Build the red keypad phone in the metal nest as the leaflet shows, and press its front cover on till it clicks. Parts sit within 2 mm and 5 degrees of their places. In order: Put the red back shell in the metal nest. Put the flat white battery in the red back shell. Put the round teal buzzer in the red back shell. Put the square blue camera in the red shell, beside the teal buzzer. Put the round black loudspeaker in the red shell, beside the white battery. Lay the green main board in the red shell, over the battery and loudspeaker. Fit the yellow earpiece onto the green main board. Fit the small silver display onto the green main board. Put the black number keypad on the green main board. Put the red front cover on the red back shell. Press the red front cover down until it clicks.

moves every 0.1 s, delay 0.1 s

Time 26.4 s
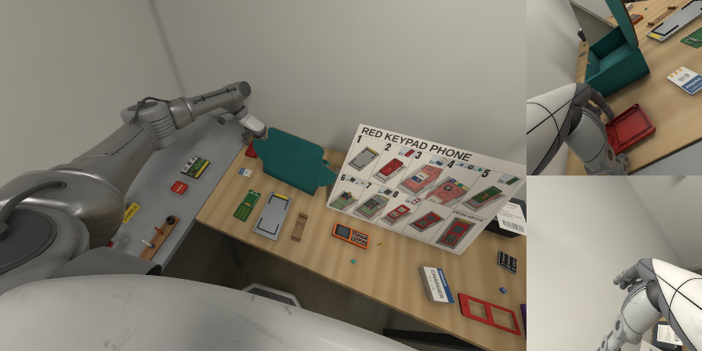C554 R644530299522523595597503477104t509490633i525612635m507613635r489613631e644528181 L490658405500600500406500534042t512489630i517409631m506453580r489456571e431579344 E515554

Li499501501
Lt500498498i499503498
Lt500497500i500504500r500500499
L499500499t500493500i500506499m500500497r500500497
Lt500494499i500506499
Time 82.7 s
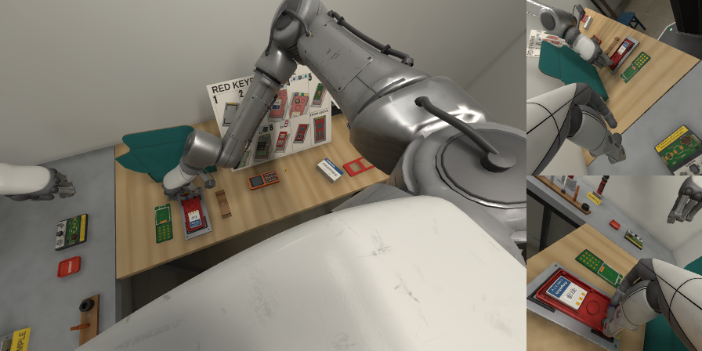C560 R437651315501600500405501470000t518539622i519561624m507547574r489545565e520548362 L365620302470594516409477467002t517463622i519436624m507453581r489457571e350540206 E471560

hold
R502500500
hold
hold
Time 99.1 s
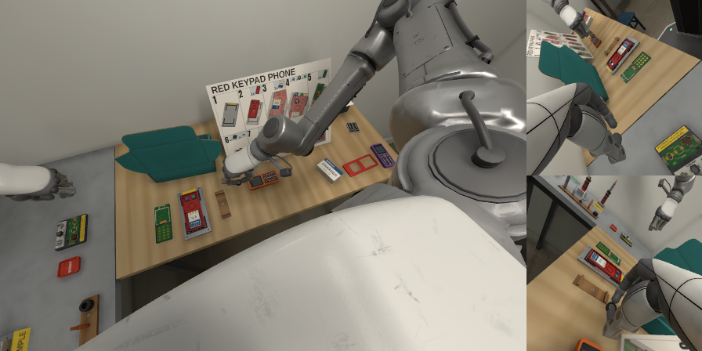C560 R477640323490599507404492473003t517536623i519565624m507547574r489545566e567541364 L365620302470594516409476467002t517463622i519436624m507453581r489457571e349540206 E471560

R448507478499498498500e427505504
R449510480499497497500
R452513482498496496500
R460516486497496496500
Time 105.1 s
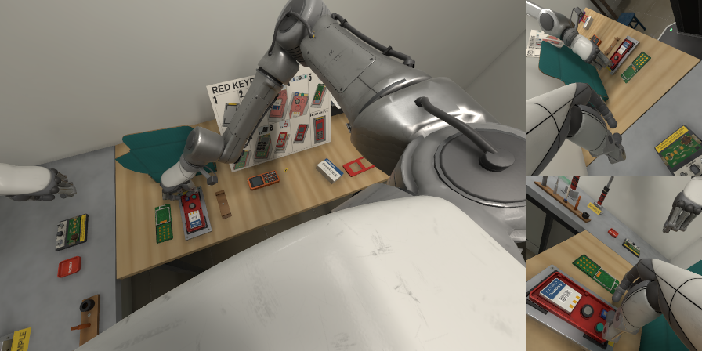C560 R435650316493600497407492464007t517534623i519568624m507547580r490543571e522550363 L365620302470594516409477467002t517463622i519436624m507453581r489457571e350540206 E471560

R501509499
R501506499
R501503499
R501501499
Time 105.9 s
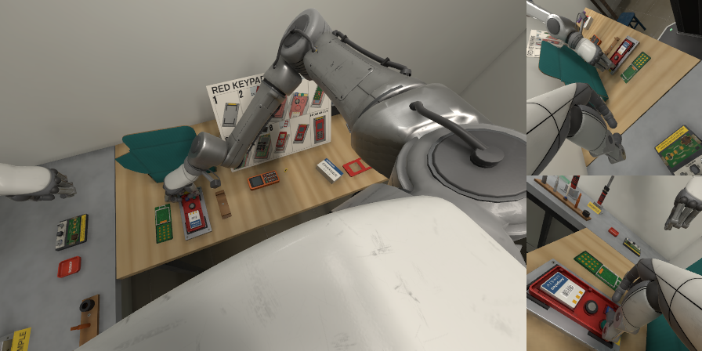C560 R434654316490599497407490464007t517534623i519568624m507547580r490543571e525557363 L365620302470594516409477467002t517463622i519436624m507453581r489457571e349540206 E471560

R499499499
R499499499
hold
R500499499
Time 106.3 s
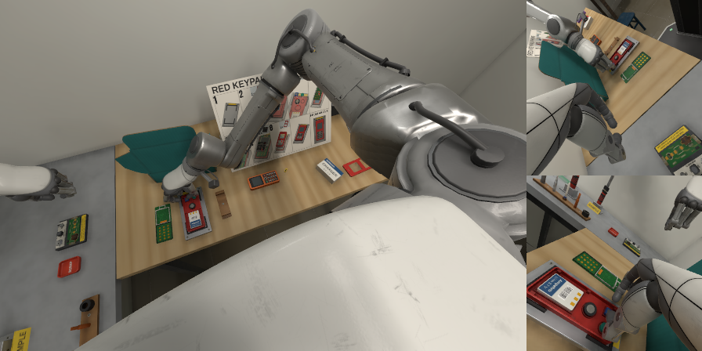C560 R433654316491599497407490464007t517534623i519568624m507547580r490543571e524557362 L365620302470594516409477467002t517463622i519436624m507453581r489457571e350540206 E471560

hold
hold
R502499500
R503498500
R503496500
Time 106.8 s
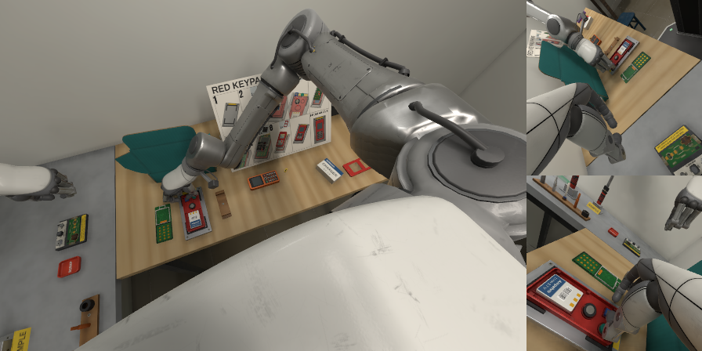C560 R433654316490599497407490464007t517534623i519568624m507547580r490543571e524557362 L365620302470594516409477467002t517463622i519436624m507453581r489457571e350540206 E471560

R502493500
R502489500
R501486500
R501486499
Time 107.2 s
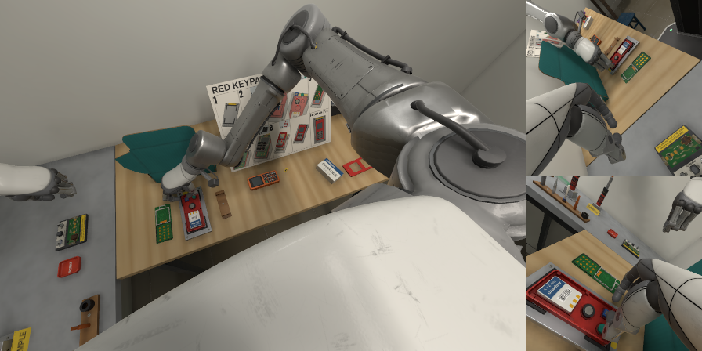C560 R434651316490599497407490464007t517534623i519568624m507547580r490543571e525555363 L365620302470594516409477467002t517463622i519436624m507453581r489457571e350540206 E471560

R501488499
R501491500
R501495500
hold
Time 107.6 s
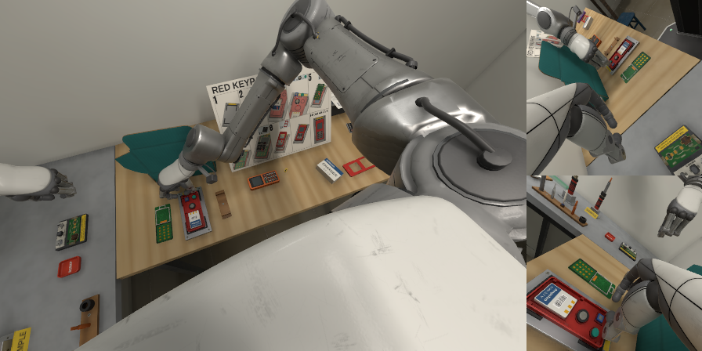C560 R434646316490599497407490464007t517534623i519568624m507547580r490543571e524550363 L365620302470594516409477467002t517463622i519436624m507453581r489457571e350540206 E471560

hold
R499493495501500501500t500497500i499503500e494494499
R496488490503500502500t499494500i499506500
R490488480504501502500t498491500i498509500
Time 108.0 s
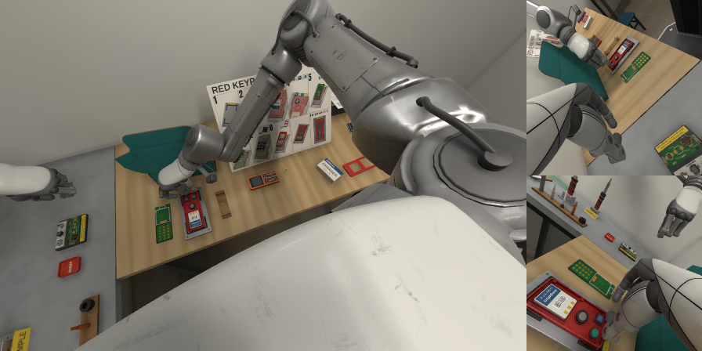C560 R433645315490599497407490464008t517533623i519568624m507547580r490543571e524549363 L365620302470594516409477467002t517463622i519436624m507453581r489457571e349540206 E471560

R485492472503502502500t498489500i498511500
R480497466502503500500t498489500i498510500
R479502465501503498500
R481506469499502494500i500503500
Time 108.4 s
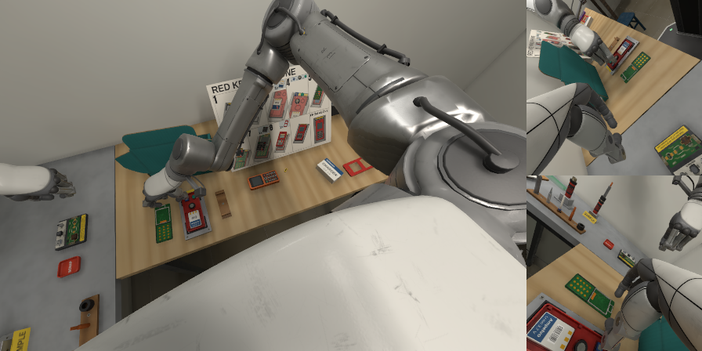C560 R427642305488599502406489466026t515522623i516580624m507547580r490543571e514547360 L365620302470594516409477467002t517463622i519436624m507453581r489457571e349540206 E471560

R485509476498501492500
R490510485499501493500e468492483
R495510491499501496500e479499488
R499506497
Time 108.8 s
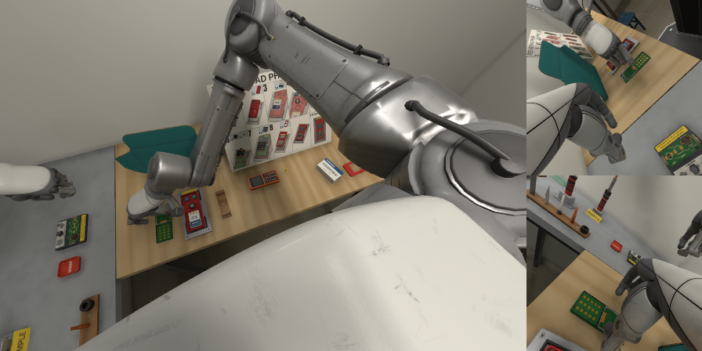C560 R421646295498600500405498469031t514518623i516583624m507547580r490543571e498545353 L365620302470594516409477467002t517463622i519436624m507453581r489457571e350540206 E471560

hold
hold
hold
R501504499
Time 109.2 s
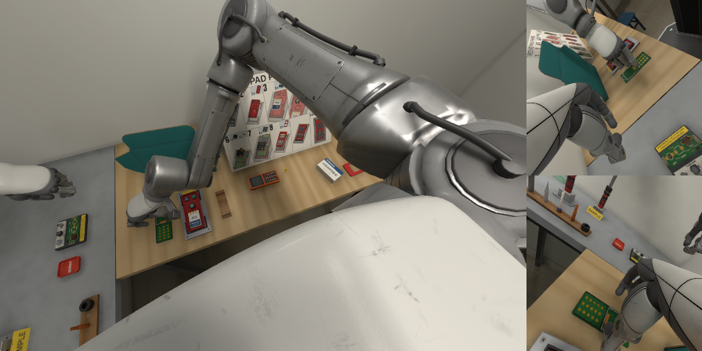C560 R420648294500600500405499469031t514518623i516583624m507547580r490543571e496545351 L365620302470594516409477467002t517463622i519436624m507453581r489457571e350540206 E471560

R500508499
R501512499501500499500
R501513499
R501513500
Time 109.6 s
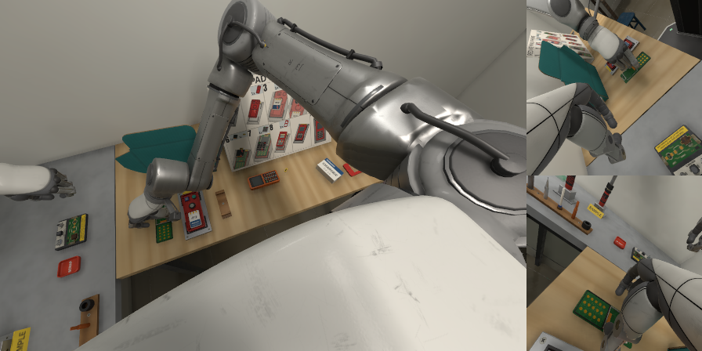C560 R420651294500600500405500469031t514518623i516583624m507547580r490543571e495548351 L365620302470594516409477467002t517463622i519436624m507453581r489457571e350540206 E471560

R501512500
R502510499
R501508499
R501505500
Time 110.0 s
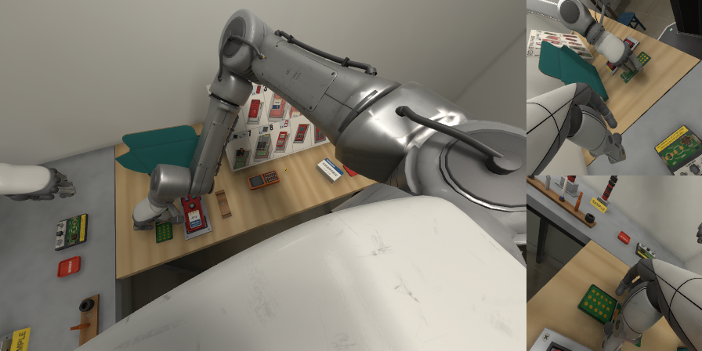C560 R420656294501600500405501469031t514518623i516583624m507547580r490543571e495553350 L365620302470594516409477467002t517463622i519436624m507453581r489457571e350540206 E471560

hold
R501500500
hold
R501500499
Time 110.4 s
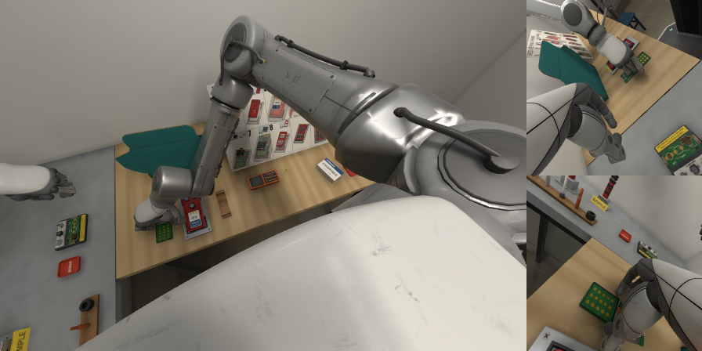C560 R420658294500600500405501469031t514518623i516583624m507547580r490543571e495555350 L365620302470594516409477467002t517463622i519436624m507453581r489457571e350540206 E471560

hold
R502500500
R502500500t500500501
hold
Ri500500501
Rt500502499i500498500
Rt501505499i500495500
hold
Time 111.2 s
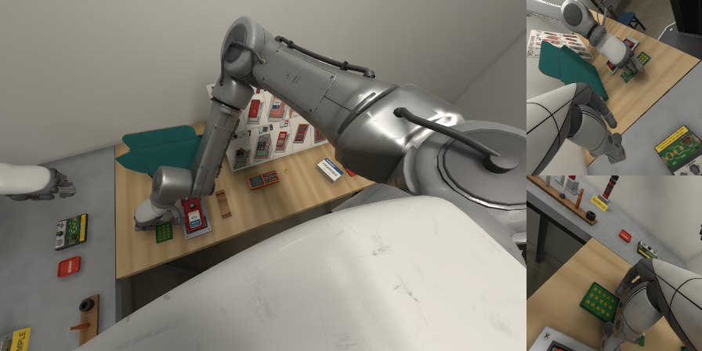C560 R420658294500600500405500469031t514518623i516584624m507547580r490543571e496555350 L365620302470594516409477467002t517463622i519436624m507453581r489457571e350540206 E471560

hold
Ri500496500
Rt500496500i501494499
Rt499497500i500498499
Rt500502500i501497499m500500498r500500499
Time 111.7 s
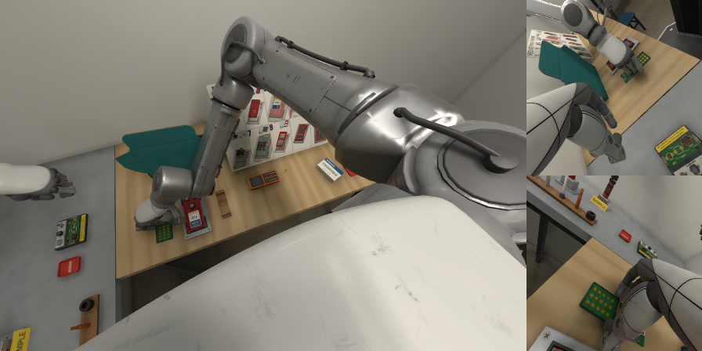C560 R420658294500600500405500469025t515521622i517578624m507547580r490543571e496555350 L365620302470594516409477467002t517463622i519436624m507453581r489457571e350540206 E471560

Rt500505500i500498499m500500496r500500497
Rt501506499i501495499
Rt500505499m500500497r500500497
Rt500505499i501494499m500500497r500500497
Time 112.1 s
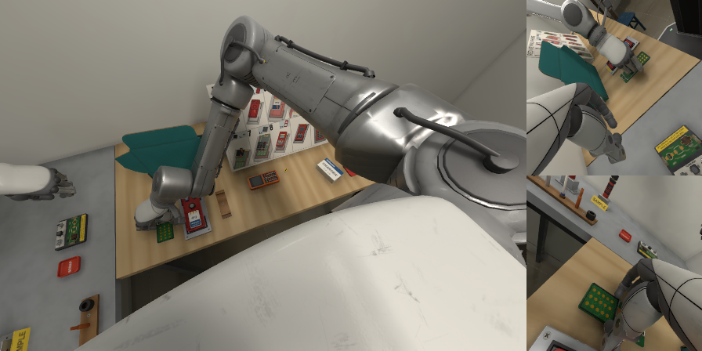C560 R420658294500600500405501469025t515520622i517577623m507547577r490543568e495555350 L365620302470594516409477467002t517463622i519436624m507453581r489457571e350540206 E471560

Rt500505499m500500497r500500497
Rt500505499m500500497r500500497
Rt500505499m500500497r500501497
R501499499
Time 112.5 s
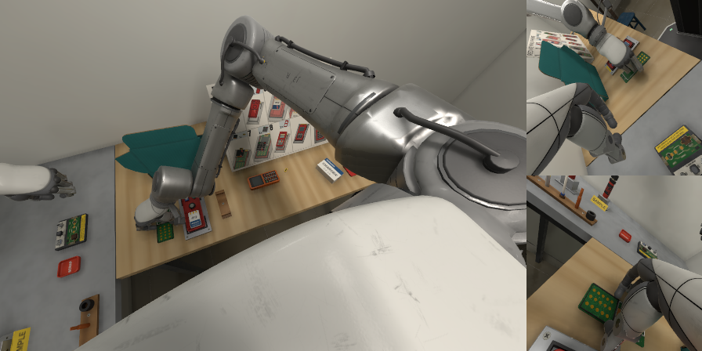C560 R420658294500600500405500469025t515520622i517577623m507547574r490544565e496555350 L365620302470594516409477467002t517463622i519436624m507453581r489457571e350540206 E471560

Rt500505499m500501497
R501498499t500505499r499501499
R501497500
R501496500
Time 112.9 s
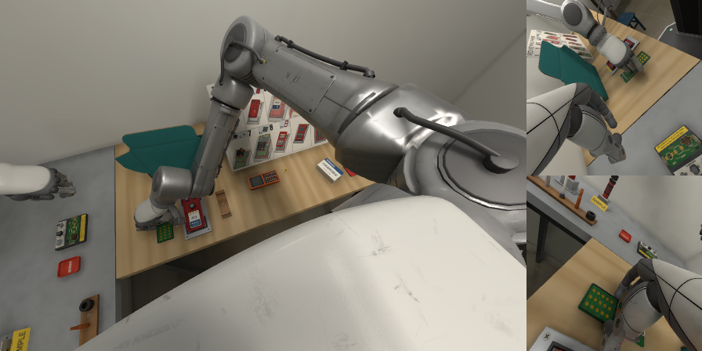C560 R420658294500600500405500469026t515520622i517576624m507548570r489545563e496555350 L365620302470594516409477467002t517463622i519436624m507453581r489457571e350540206 E471560

R501495500
R502493500
R504488500
R508483502
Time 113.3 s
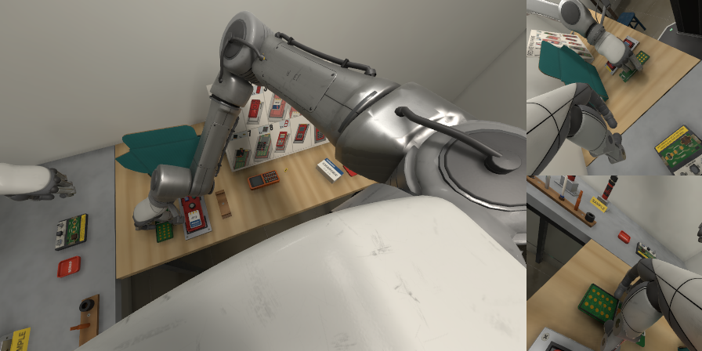C560 R420656294500600500405501469026t515520622i517576624m507548570r489545562e496553351 L365620302470594516409477467002t517463622i519436624m507453581r489457571e350540206 E471560

R519482506500499500500
R530484510500498500500e523485514
R537489513499497500500e532490517
R539494515499497500500e533493516
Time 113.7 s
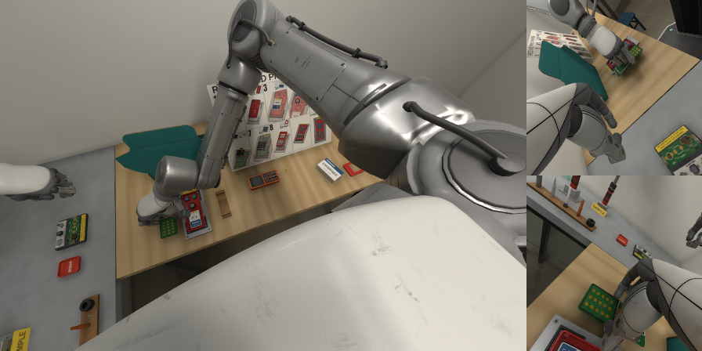C560 R427650296500600501405500468026t515520622i517576624m507548570r489545562e502547355 L365620302470594516409477467002t517463622i519436624m507453581r489457571e350540206 E471560

R536501513500497500500 Le500499503
R529505509500498500500
R519508506
R511510503
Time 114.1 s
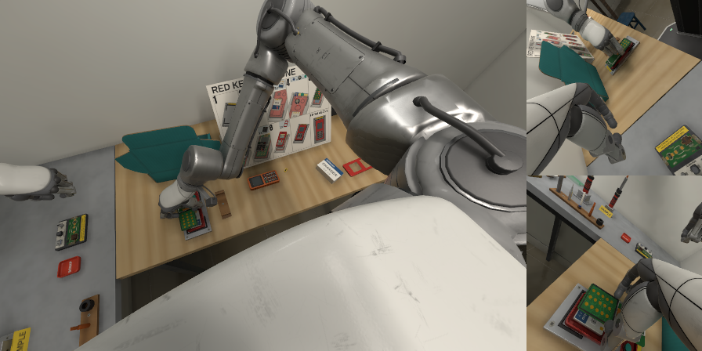C560 R440649302499600500407499464026t515520622i517576624m507548570r489545562e514547360 L365620302470594516409477467002t517463622i519436624m507453581r489457571e349539206 E471560

R505506501
hold
hold
hold
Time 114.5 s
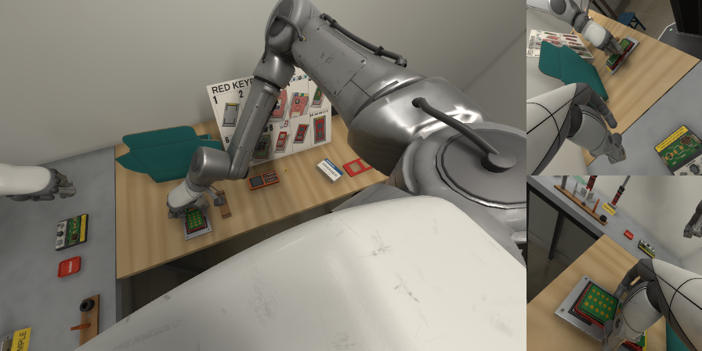C560 R443652303500600500407500464026t515520622i517576624m507548570r489545562e517550361 L365620302470594516409477467002t517463622i519436624m507453581r489457571e350539206 E471560

R501499500
R500499500500501500500
R500499500500502500500
R500500500
R501501500
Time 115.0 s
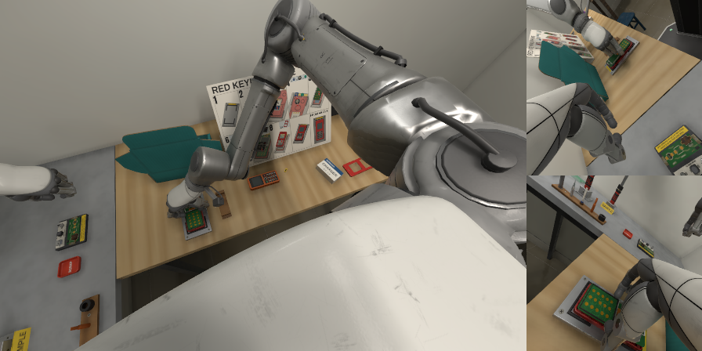C560 R443652303500600500406500466026t515520622i517576624m507548570r489545562e517550361 L365620302470594516409477467002t517463622i519436624m507453581r489457571e350539206 E471560

R502502499
R502503499
hold
R501501500
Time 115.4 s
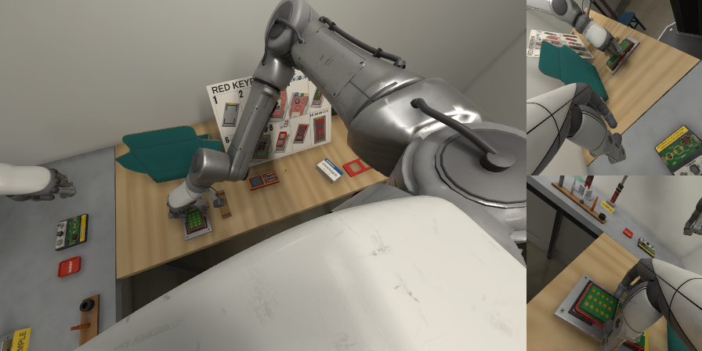C560 R443653303500600500406500466026t515520622i517576624m507548570r489545562e517551361 L365620302470594516409477467002t517463622i519436624m507453581r489457571e350539206 E471560

hold
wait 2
Rt500503499i500498499
Rt500500499i500499500
Rt500499500i500501500
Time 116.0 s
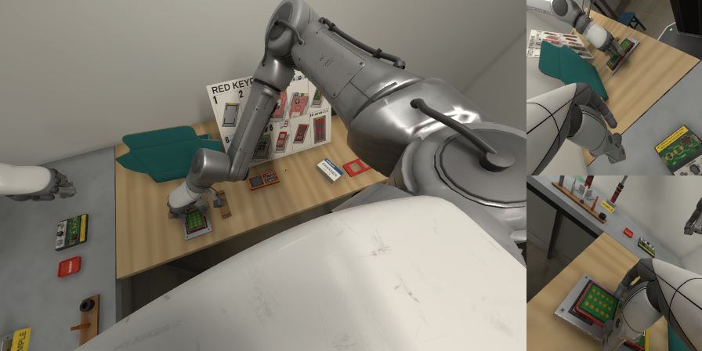C560 R443654303500600500406500466026t515520622i517576624m507548570r489545562e517551361 L365620302470594516409477467002t517463622i519436624m507453581r489457571e350539206 E471560

Ri500501500
Rt500498501i500502500
Ri500505500m500499504r500499503
Rt500499500i499504500m500500506r500499506
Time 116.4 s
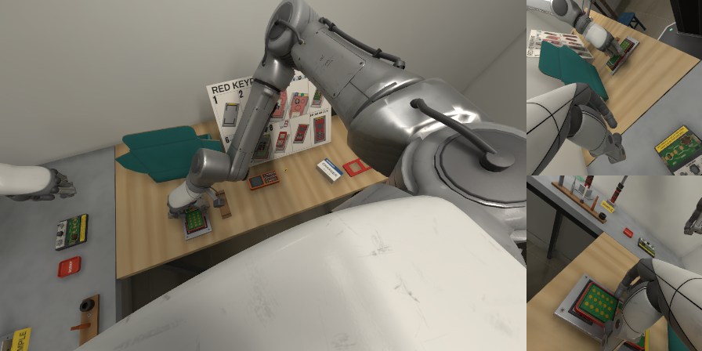C560 R443654303500600500406500466027t515519622i517577624m507548570r489545562e517551361 L365620302470594516409477467002t517463622i519436624m507453581r489457571e350539206 E471560

Rt500501500m500500507
R501498499m500500506r501499505
R501497499m500499504r501499504
R501495500t500501500m500499503
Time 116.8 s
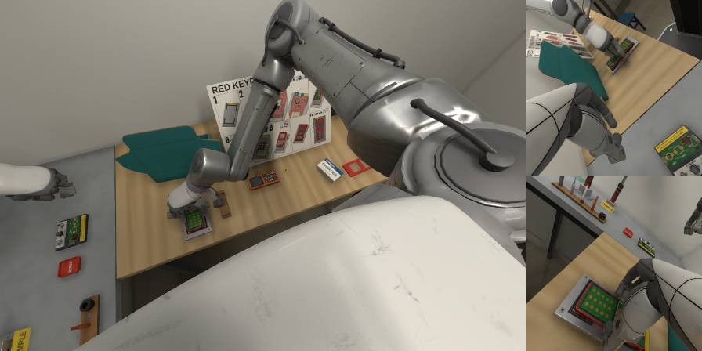C560 R443654303500600500406500466029t514519623i516581624m507548577r489544568e517551361 L365620302470594516409477467002t517463622i519436624m507453581r489457571e350539206 E471560

R501492500
R505488501501500502500t500502500i500496500m500500501
R512484504502500505500t501506500i501493500
R522484509504502511500t501509500i501490500
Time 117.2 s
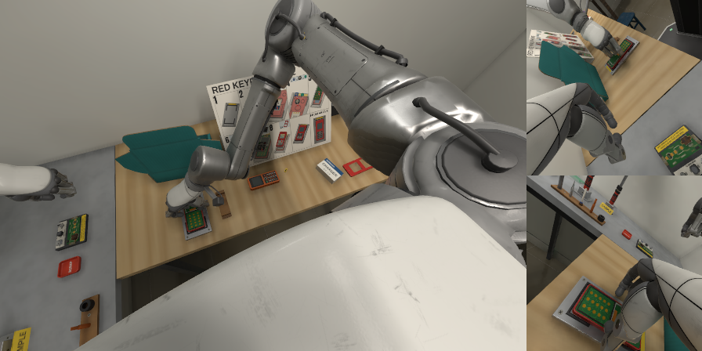C560 R443651303499600500406499466027t515520623i517581624m507547580r490543571e518549362 L365620302470594516409477467002t517463622i519436624m507453581r489457571e350539206 E471560

R533487514507506518500t501509500i501489500e572531510
R544490520509511521500t502510500i501495500e591543503
R554491525509517520500t501505500i501495500e602544492
R560494529506521515500t501505500i501496500e601534482
